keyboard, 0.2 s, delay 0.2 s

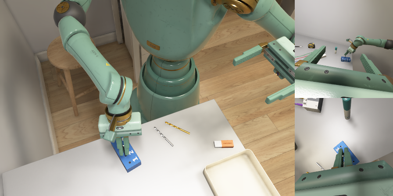R -80 716 278, 3 92 -39, -100 0 -8, 5. L 236 479 356, -90 12 -42, -42 1 91, 110. Camera 803, -1 84 54, 100 2 0

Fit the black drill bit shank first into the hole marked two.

R> f4 w1 x5
